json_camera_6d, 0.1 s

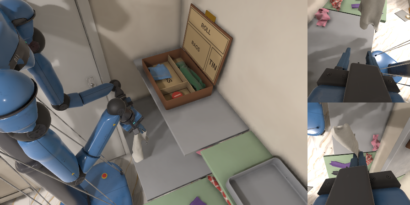R -58 130 1016, 41 49 77, 68 -73 11, 6. L -134 96 1281, 46 89 -1, -87 45 -20, 50. Base. Camera 1196, -5 -65 -75
{"right": {"position": [-0.058, 0.130, 1.016], "rotation": [-0.615, -0.475, 0.629, 0.676, -0.729, 0.111], "gripper": 0.006}, "left": {"position": [-0.134, 0.096, 1.281], "rotation": [0.173, -0.100, -0.980, -0.871, 0.449, -0.200], "gripper": 0.050}, "base": [0.000, 0.000, 0.000]}

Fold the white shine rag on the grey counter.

{"right": {"position": [-0.058, 0.129, 1.016], "rotation": [-0.688, -0.389, 0.613, 0.602, -0.778, 0.182], "gripper": 0.000}, "left": {"position": [-0.133, 0.098, 1.281], "rotation": [0.166, -0.106, -0.980, -0.874, 0.444, -0.196], "gripper": 0.050}, "base": [0.000, 0.000, 0.000]}
